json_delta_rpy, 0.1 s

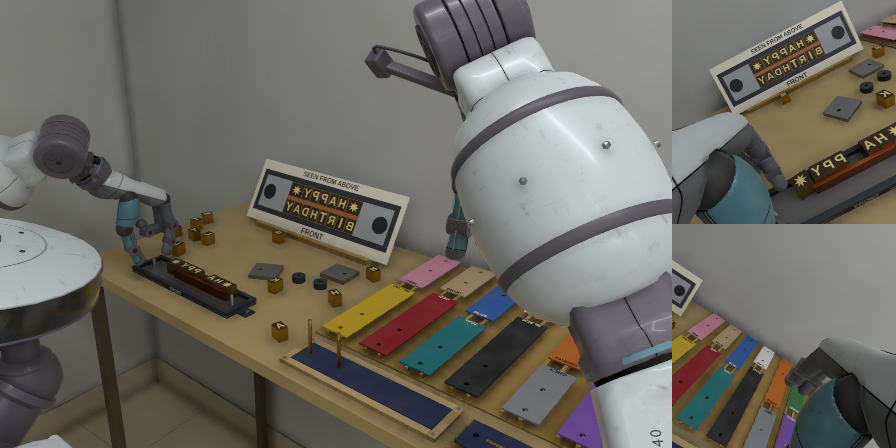R 651 -320 287, 0 0 -100, 100 0 0, 119, tips 21 -14 152, 30 130 154, 6 130 155. L 644 349 54, 0 -13 -99, -100 -1 0, 22, tips 21 -29 153, 23 -87 154, 9 -54 93. Base. Camera 24 -617 562, 71 59 -38, 64 -77 1

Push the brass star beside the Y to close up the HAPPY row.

{"left": {"position": {"x": -0.1, "y": 1.0, "z": -6.4}, "rotation": {"roll": 0.3, "pitch": 0.1, "yaw": -0.3}}}
